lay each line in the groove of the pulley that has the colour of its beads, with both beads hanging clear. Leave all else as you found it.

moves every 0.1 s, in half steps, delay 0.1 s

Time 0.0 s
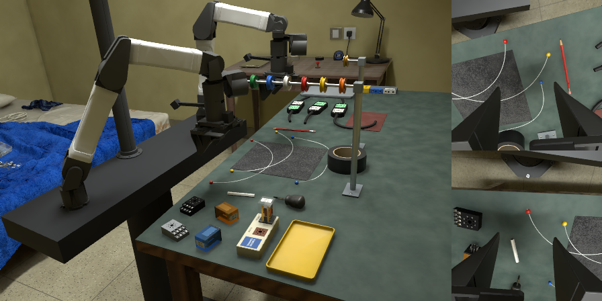C524 R477616513500600501554499584075 L531604593501600501554499584075

hold
E500491
E500470
E500449
E500443
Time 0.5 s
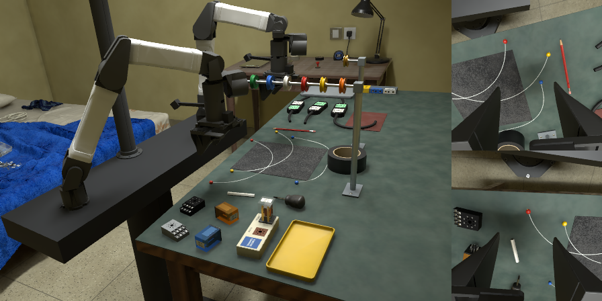C524 R477616513500600501554499584075 L531604593501600501554499584075

E500457
hold
hold
hold
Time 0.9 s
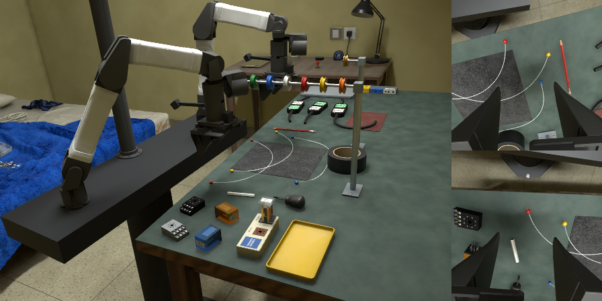C524 R477616513500600501554499584075 L531604593501600501554499584075

hold
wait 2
R499502478505496493461 L504506499497496497461
R500504455509490484500 L508512498497492495500
R510506441509482477500 L513522495496488491500
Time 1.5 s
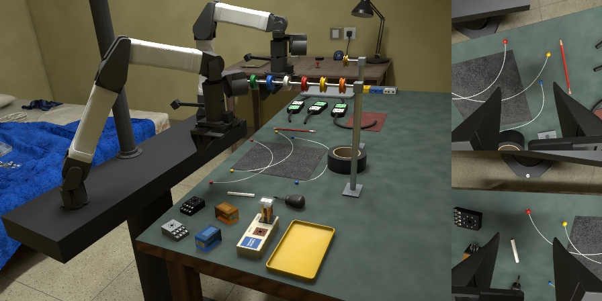C524 R477617511502600502553497585056 L531605593502600500554499584051

R528506441508474472500 L518528496495486489500
R556512457506468470500 L521532495493484487500
R576518473502466471500 L524532497493484485500
R585520486498464472500 L524534497493484485500
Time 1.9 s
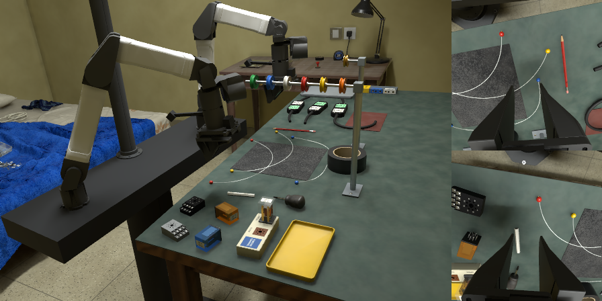C524 R483618502517598507538487591036 L535610592507600498547498588036

R587526493497464476500 L523534495493484485500
R587528497497464476500 L523536495493484485500
R587526497498464474500 L523538495495482487500
R585524496498464474500 L521540495495482489500
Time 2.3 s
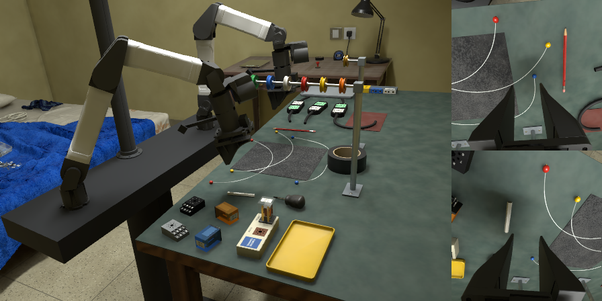C524 R497623501530595510514485598036 L539617591516599496539497592036

R586522491498464472500 L522544497494482489500
R586524491498464472500 L522546497494484489500
R586524491498462472500 L522546497495484489500
R585524494498462474500 L522544499495484489500
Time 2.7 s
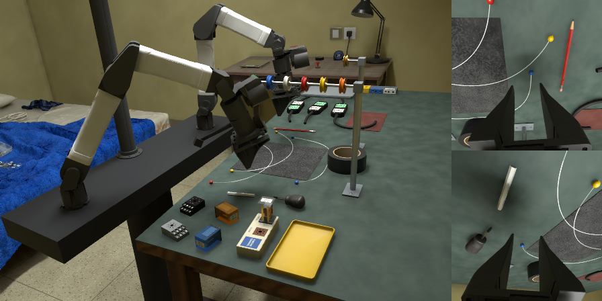C524 R509626500541590516493486599036 L543622591523597495531498595036

R583524494496464474500 L523542501495482489500
R583524494496464474500 L523538501497482488500
R583526494496464474500 L525538501497482488500
R583530496496464472500 L525538501497482488500
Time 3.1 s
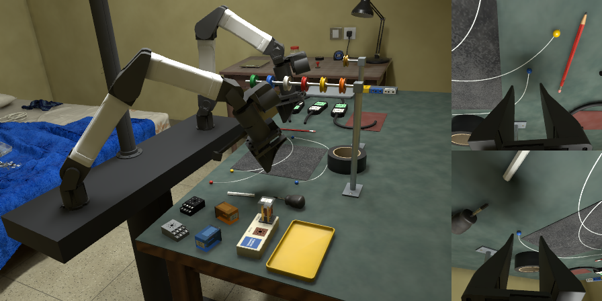C524 R522629499549584523471491595036 L547628590531595495522498598036

R581536497496464474500 L525542501495482489500
R575538504497470478500 L518546500496484491500
R565536508498476482500 L513548501499488494500
R545528509 L505538503
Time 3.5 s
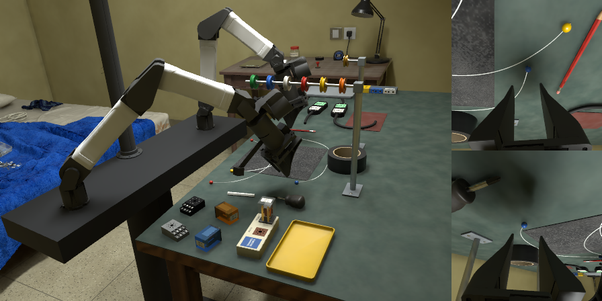C524 R534635499555578532452498588036 L551634589538592495514500599036

R525516503499492494500
L499512504500496500500
hold
hold
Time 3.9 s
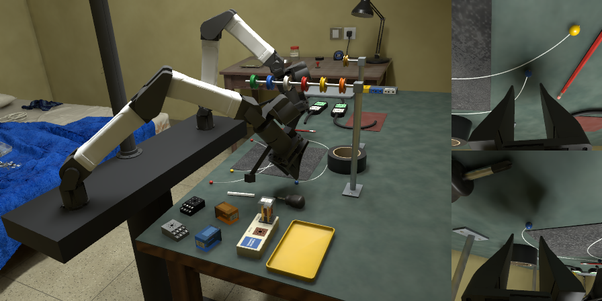C524 R538636500556576533448501586036 L552636589540592495512500599036

R513522513500500502500 L497524507500500502500
R522534524 L500536508
R525538521500502500500 L500542508
R516536519 L499536506
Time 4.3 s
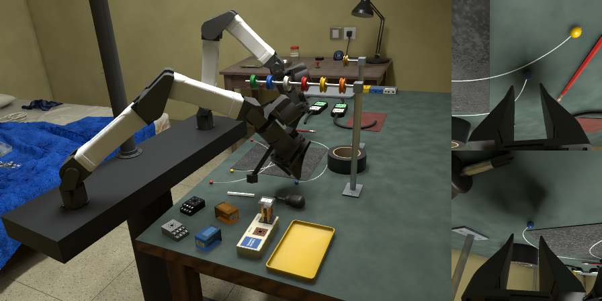C524 R540638502556576533448501586036 L552639590539592495512500599036

R503536514498500502500 L499528504
R496538509499500504500 L499524504
R495532505 L497520503
R497526505 L495518503
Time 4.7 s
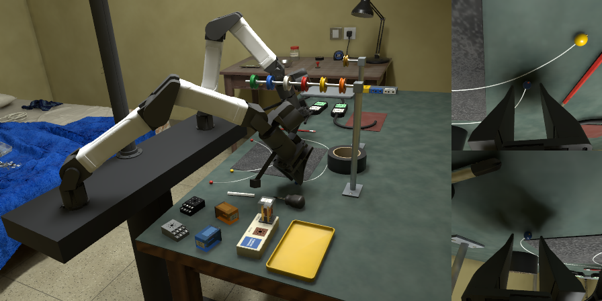C524 R541643503555577533449500586036 L553643590540592496512500599036

R497524503
L497510503
hold
hold
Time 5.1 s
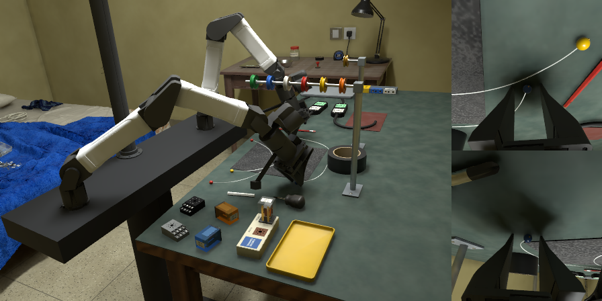C524 R541644503556576533449501586036 L553644590539592496511500599036

R494522501499500504473 L497508503498500502473
hold
R495522503
hold
hold
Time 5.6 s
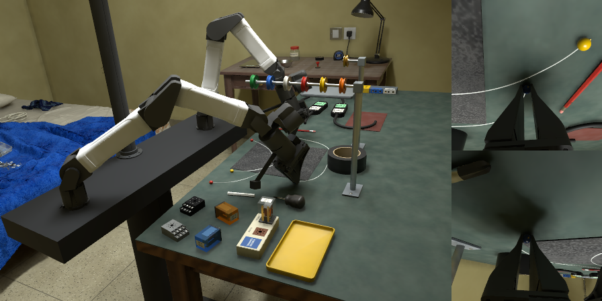C524 R541644504555576534448500585011 L553644590539592495512501599010

L499508504500500502497
R493508495496502501500 L493498504500502502500
R484488493496502499500 L485482505498506500500
R467462481495502497500 L479464507497512497500
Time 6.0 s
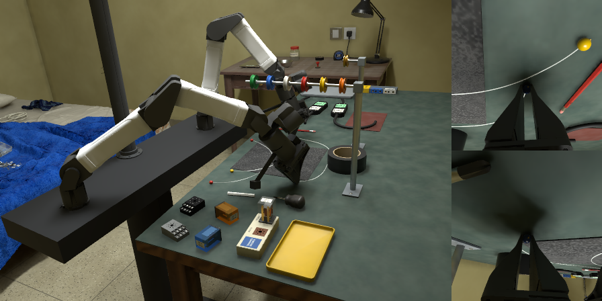C524 R541643504556576534448500585011 L552644590539592495512500599010

R446434467495502495500 L477444507496520491500
R437406463494502489500 L477432505495526487500
R434390459495502485500 L477430505493530485500
R422390454493504485500 L469432507493530487500
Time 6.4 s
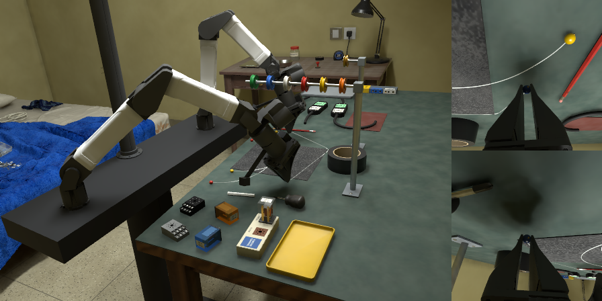C524 R533635501558575532448503585011 L551634590544589487524502597010

R397414441491506496500 L458436513496530491500
R372442428487510507500 L447436520501528494500
R360460422487512513500 L443430519501528494500
R391464450489506506500 L459436507498526492500
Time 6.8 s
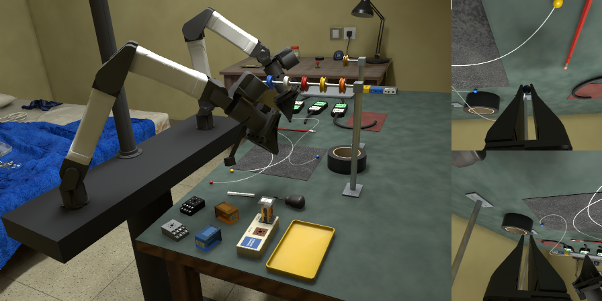C524 R518615494567568530450511586008 L547619591551582473544502590010

R430476479 L476458501
hold
L504484499499502494500
L506484501
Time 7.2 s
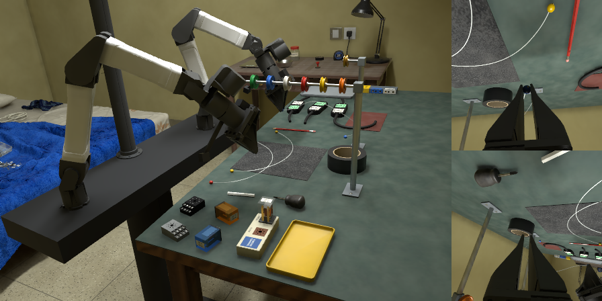C524 R511611492567568529451513586008 L543616591549582469550502586010

hold
hold
hold
R500500500500500500500 L500500500500500500500
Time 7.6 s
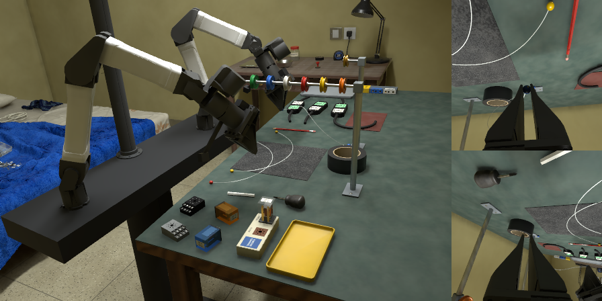C524 R511612492567569529451512586008 L543615591550581469550502586010

hold
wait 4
R485504487499504504528 L487504478500496500500
R468508476500508508500 L473512453500492498500
R454508467500512510500 L458522427500486500500
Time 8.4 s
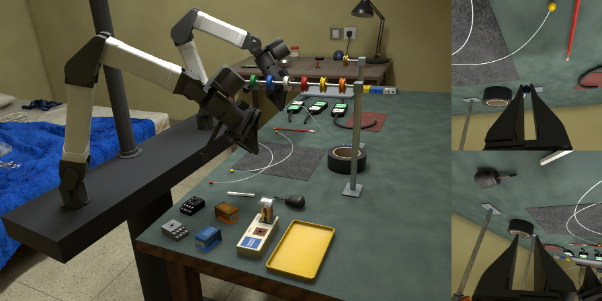C524 R510612491566570528451512587036 L542616588550581470549502587010

R448504460500516510500 L447528415500484500500
R447500456500516510500 L440532411498482500500
R449502456500516510500 L434534412498482500500
R447504456500516510500 L426536416498482500500
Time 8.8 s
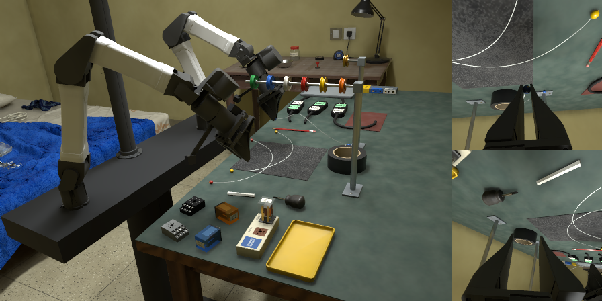C524 R502613484564573523458509590036 L532621573552582474540504592010

R448506458500516510500 L419536421498482500500
R446504459501516512500 L411540429501482504500
R445502457501516512500 L406542435503484505500
R445502457501518512500 L408534428503484505500
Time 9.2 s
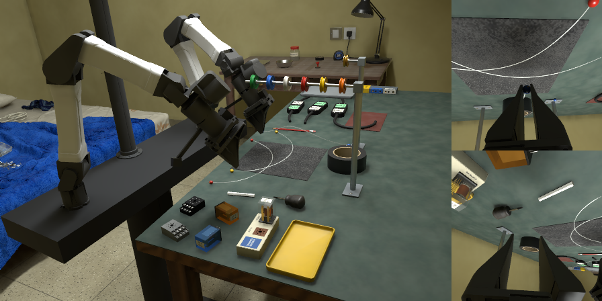C524 R493614477561577517466506594036 L516627558552583479529505596010

R444504457501518512500 L413526419503484503500
R444506457501518512500 L415520412503484503500
R443504455501516512500 L424510404503484503500
R444504457500516510500 L431504398503484505500
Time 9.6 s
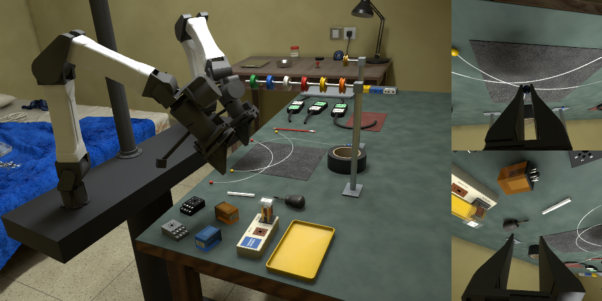C524 R486615471558580513473504596036 L503631545551584485521505598010

R444506457500518510500 L436502393504484507500
R444508457501518512500 L437502391505482511500
R444508457503516512500 L439506389507482513500
R444506457501516512500 L443510388509482512500
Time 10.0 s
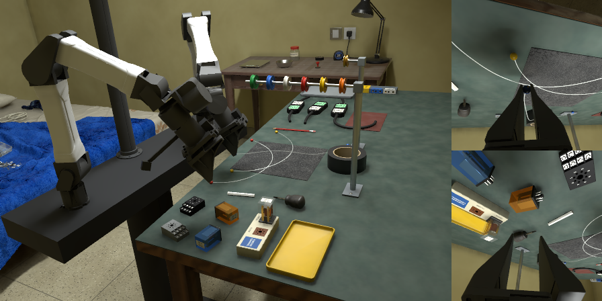C524 R478616464554584508482502598036 L492631527547588491510505599010

R444504461500514510500 L445518389509484514500
R447504463500514510500 L448528393507484515500
R449504464500514510500 L451538398507484515500
R452506466501514512500 L457546415506486511500
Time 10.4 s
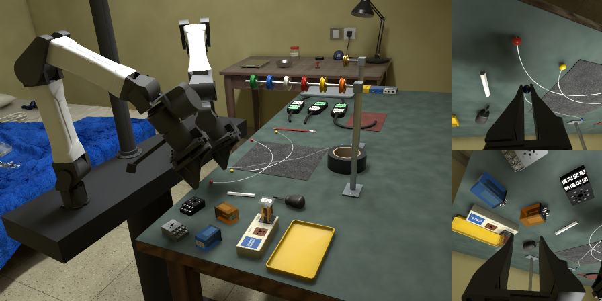C524 R470616457550586504490501599036 L484635508541591498500502600010

R454506467500512510500 L463548434506490509500
R460506474502510508500 L474542457501494506500
R467504481501506506500 L483534469499496504500
R477502489501504504500 L490524482
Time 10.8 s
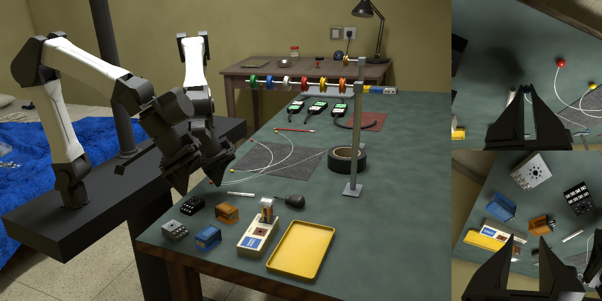C524 R465617453547588502496500600036 L480641499538593501495501600010

hold
hold
hold
L485504497
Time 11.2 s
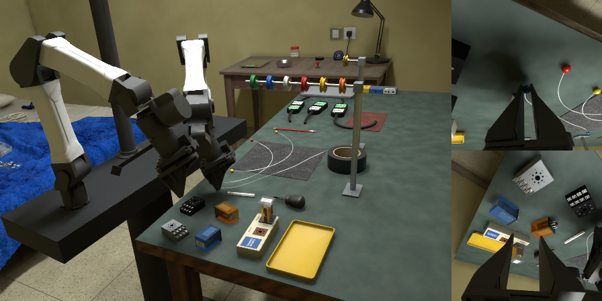C524 R464617452546589501497500600036 L480643499538593502495500600010

L478504503
L475512508500500502500
L478518511
L485514507
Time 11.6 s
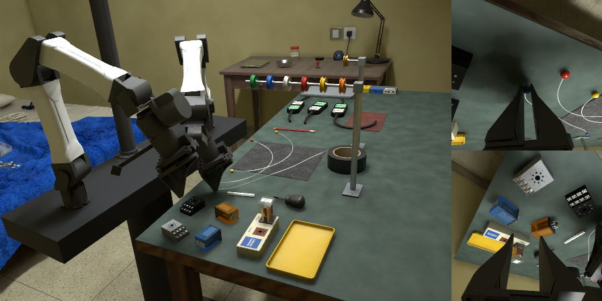C524 R464617452546589501497500600036 L477644499538593502495500600010

L491510504
L494506501500500502500
hold
hold
L492506502500500502526
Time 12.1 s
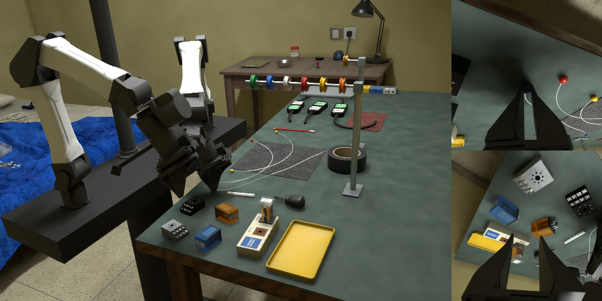C524 R464617452546589501497500600036 L477644500537593502495500600010

hold
hold
hold
R491504504 L494502501
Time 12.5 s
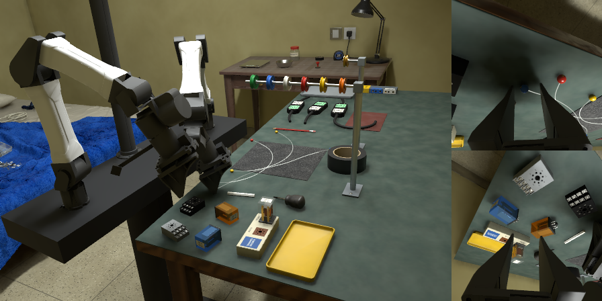C524 R464617452546589501497500600036 L477644500537593502495500600036

R496514519501500504500 L496482511500506502500
R502526538499498506500 L499460525500512500500
R512530555499498506500 L514442546495522497500
R518530564 L533436565492532493500
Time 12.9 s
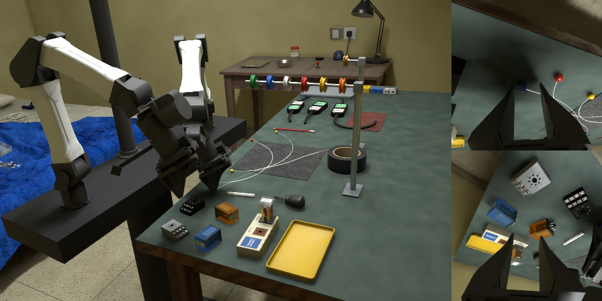C524 R465619457545589501496501600036 L478640504538593501500499600036

R521528561 L542446581492538492500
R523522558500498502500 L546462590492540492500
R527518558500498500500 L544478599494542491500
R531512559 L539488604494542493500
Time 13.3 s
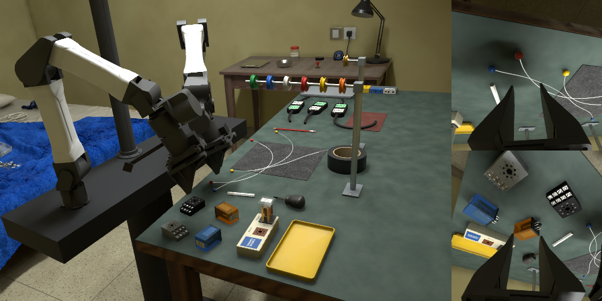C524 R468622466544590502495500600036 L484633516540591489520503598036

R533510558 L539494604496544493500
R536510560498498498500 L543500601497544495500
R538512559 L550506596497544495500
R536516562500498498500 L557508590497544497500
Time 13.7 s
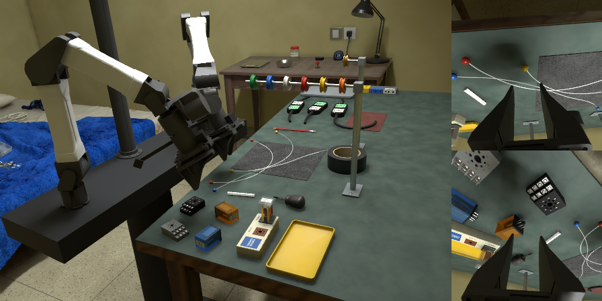C524 R472625476543590502494500600036 L491632533540589478544503590036

R534518562 L562508579500544498500
R531518565 L568504569502544500500
R531518567500498500500 L576500557505544503500
R531518567 L581496550510542506500
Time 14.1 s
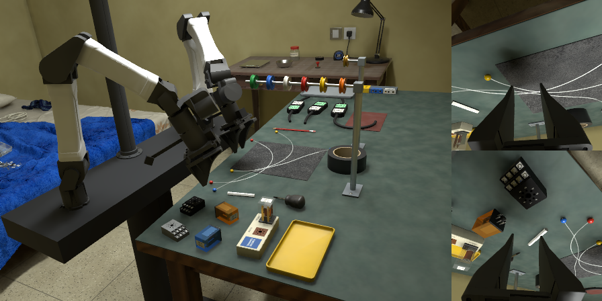C524 R476628486543590503493500600036 L502633546534589469566501575036

R531516567500498500500 L590486538510542508500
R528516563 L599474523512540510500
R527518558 L607464513510540510500
R523522548500498500500 L605462512512538510500
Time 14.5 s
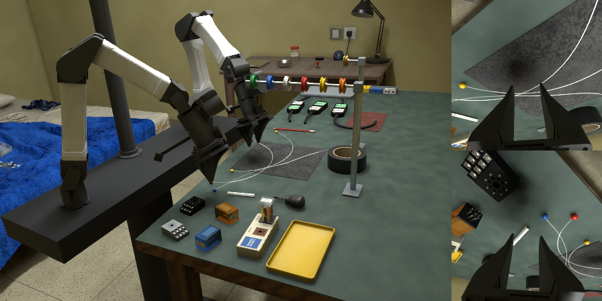C524 R480631497541591504492500600036 L517631553522592469582500557036

R511532532498500502500 L591468513510534510500
R499536515497500505500 L572476513510528508500
R497528507 L545486511506518507500
hold
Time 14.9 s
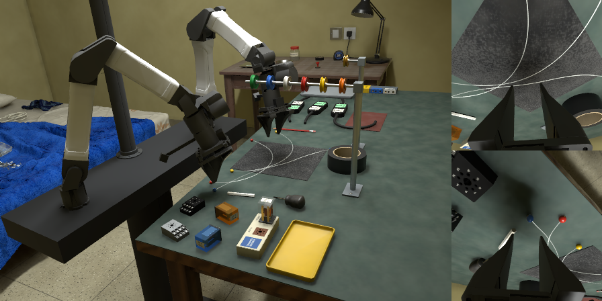C524 R480636501539592503491500600036 L532625554513595471592500540036

hold
hold
R491530498498484502500
R487548497498468502500
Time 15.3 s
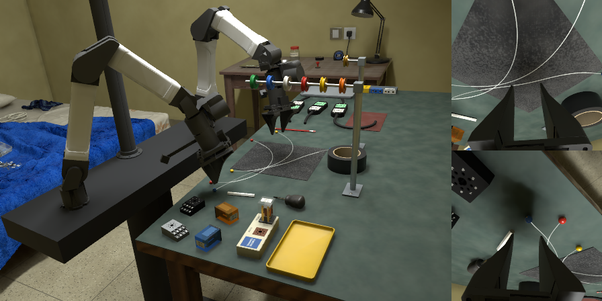C524 R481636502540592504491500600036 L534625555511595471593500538036

R487552499500454502500
R490542500500452502500
R496530499502460502500
R498524498502468502500
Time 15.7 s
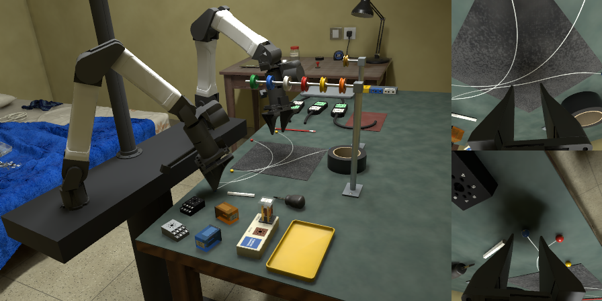C524 R479643502537592513466500594036 L534625555511595471593500538036

R495522497500480502500
R495520497
hold
hold
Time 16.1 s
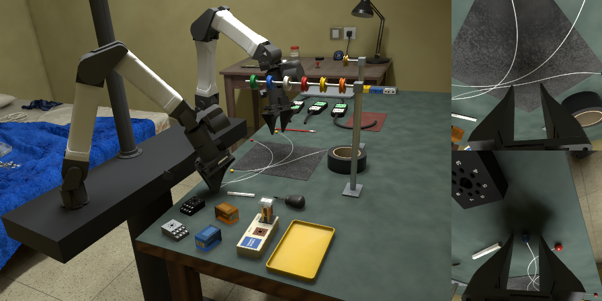C524 R480644502536592517456500590036 L534625555511595471593500538036

R496512499500498502473
hold
R495512497500500502500
hold
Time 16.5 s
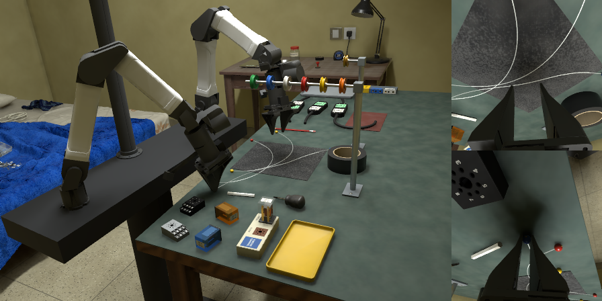C524 R480644502536592518456500590011 L534625555511595471593500538036

R493510497 L504500499500502502500
R490494494 L509502496499510504500
R486476491502500502500 L517506492499518504500
R478462482 L526508486497530505500
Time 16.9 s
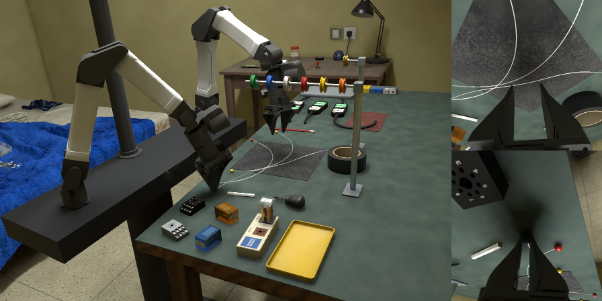C524 R479644501535592518456500590011 L535625555509595471594502533036

R477452478503500497500 L531510481495536503500
R478450472505502493500 L534510478494540501500
R477452470504502491500 L537512480494542501500
R475456469505502493500 L535512480494544501500
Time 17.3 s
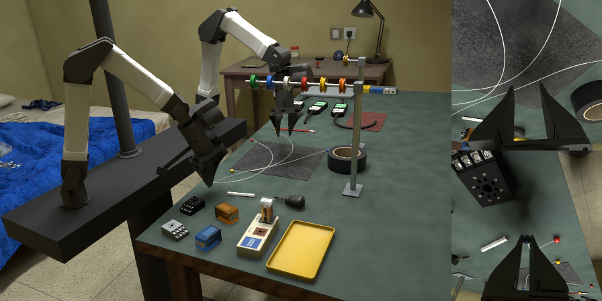C524 R476636497539590519457499590011 L540627551502595467599502512036

R475458469505502493500 L535512480494544501500
R475458469505502493500 L533512481494542501500
R475456469503502493500 L534512478495542503500
R475454471503502493500 L534510478493542504500
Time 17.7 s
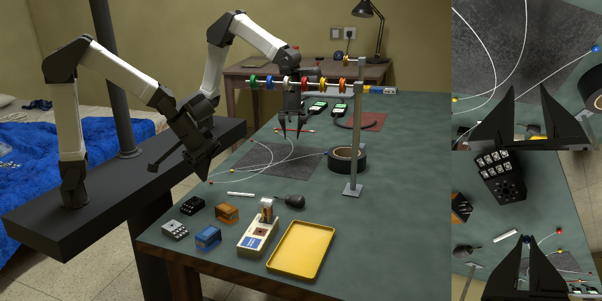C524 R473628492544587520459500591011 L546629547492593465599503483036

R478454472505502493500 L532510479493542504500
R476456473505504493500 L532508479494542501500
R476458473505504493500 L534508478494542501500
R476460473503502493500 L537510480494542501500
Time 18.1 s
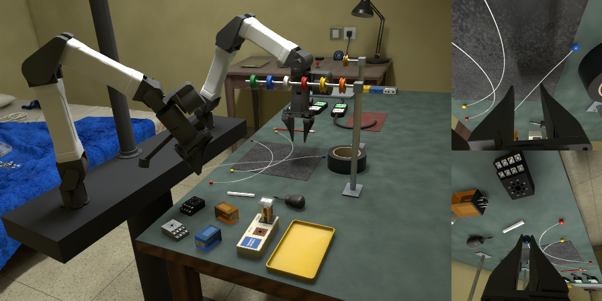C524 R470620487549584521461500592011 L552630544483592466591502459036

R477458470503502493500 L535512482494540501500
R479454470505502493500 L529518483495536503500
R481450471505502493500 L524524487495528503500
R487462480 L514522491
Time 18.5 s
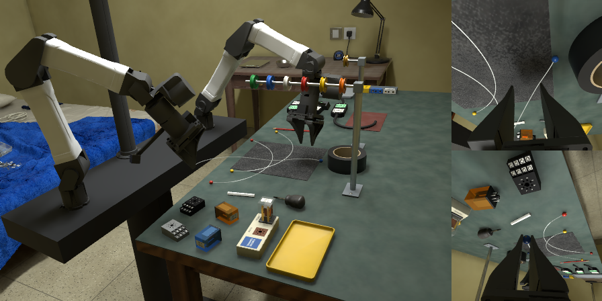C524 R467613482553582522462500593011 L557633541476591467581500442036

R494476489501500496500 L507514496498508502500
hold
R502486500 L504504499
hold
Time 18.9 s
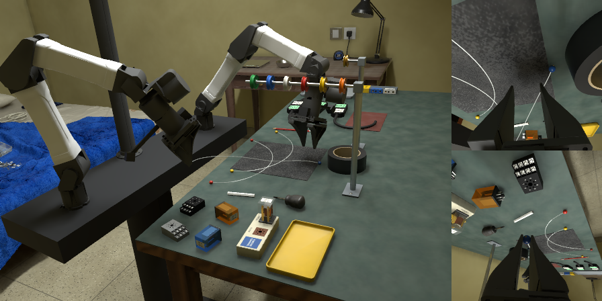C524 R467612482554582522462500593011 L557633541475591468580501440036

hold
hold
hold
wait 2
R507476521500502500500
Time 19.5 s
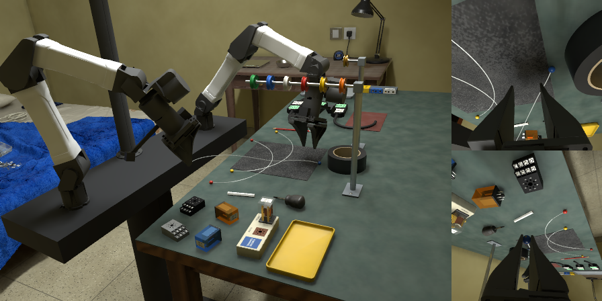C524 R467612482554582522462500593011 L557633541475591468580501440036

R512462545498504500500
R517446568498508500500
R520440584498508502500
R518440592500510502500
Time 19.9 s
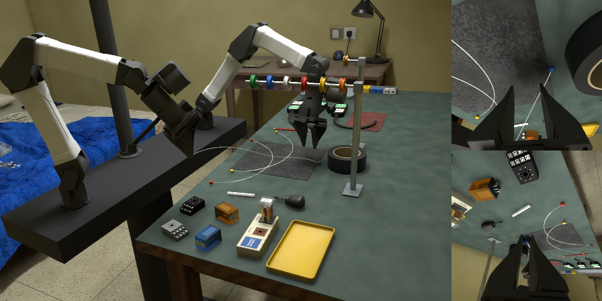C524 R469606489554582520465500594011 L557633541475591468580501440036

R517438595500510502500
R515436595500510500500
R513434595498510500500
R515432595498510498500
